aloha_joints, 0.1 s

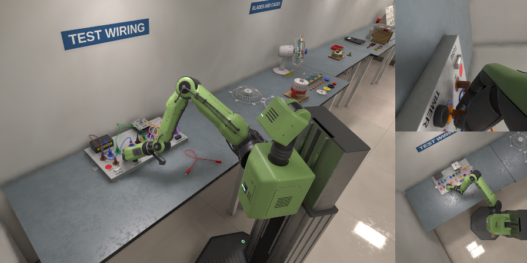R joints -51 133 115 -54 87, 544 -442 49, 31 -71 -63, 93 35 7, 0, tips 12 38 123, 16 58 126, 7 45 62, -11 43 56. Torso joints 497. Base. Camera 507 549 957, -24 -76 -61, -97 23 9
[-0.882, 2.317, 2.007, -0.945, 1.523, 0.00, 0.012, 0.038, 0.123, 0.016, 0.058, 0.126, 0.007, 0.045, 0.062, -0.011, 0.043, 0.056, 0.497, 0.000, 0.000, 0.000]

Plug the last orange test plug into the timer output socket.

[-0.902, 2.320, 1.998, -0.935, 1.535, 0.00, 0.021, 0.060, 0.114, 0.022, 0.030, 0.112, 0.007, 0.045, 0.062, -0.011, 0.044, 0.055, 0.496, 0.000, 0.000, 0.000]
